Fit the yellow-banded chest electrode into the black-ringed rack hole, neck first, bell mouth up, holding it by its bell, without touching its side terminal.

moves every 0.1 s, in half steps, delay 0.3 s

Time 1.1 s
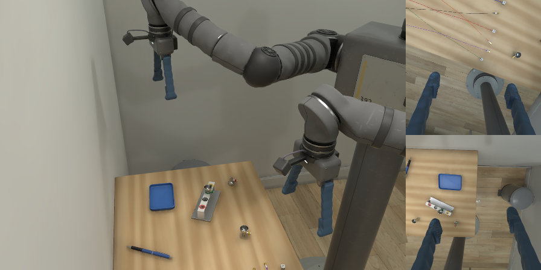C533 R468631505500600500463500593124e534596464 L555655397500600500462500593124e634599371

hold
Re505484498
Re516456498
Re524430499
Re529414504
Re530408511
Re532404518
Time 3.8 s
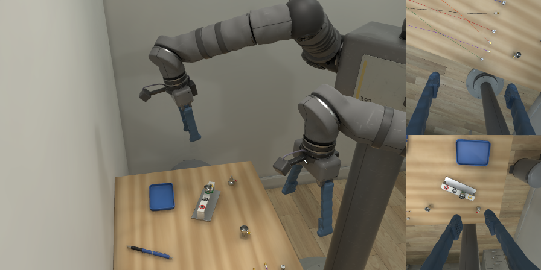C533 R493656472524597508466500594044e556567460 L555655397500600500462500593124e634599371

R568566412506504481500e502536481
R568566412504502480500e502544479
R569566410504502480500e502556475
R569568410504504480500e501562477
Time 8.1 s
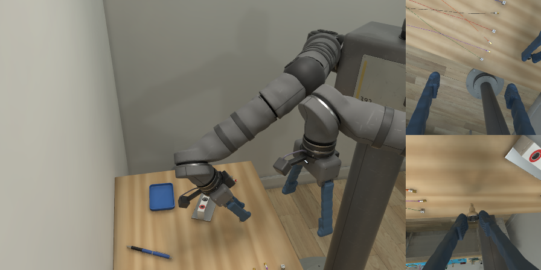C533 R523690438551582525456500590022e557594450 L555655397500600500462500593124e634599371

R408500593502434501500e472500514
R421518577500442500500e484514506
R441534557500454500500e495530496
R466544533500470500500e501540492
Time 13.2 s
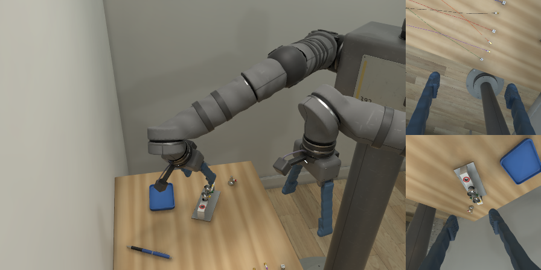C533 R496676455529582550412503548060e548592455 L555655397500600500462500593124e634599371

hold
hold
hold
hold
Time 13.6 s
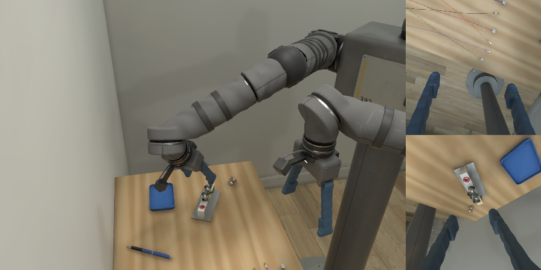C533 R496676455529582550412503548060e548592455 L555655397500600500462500593124e634599371

done
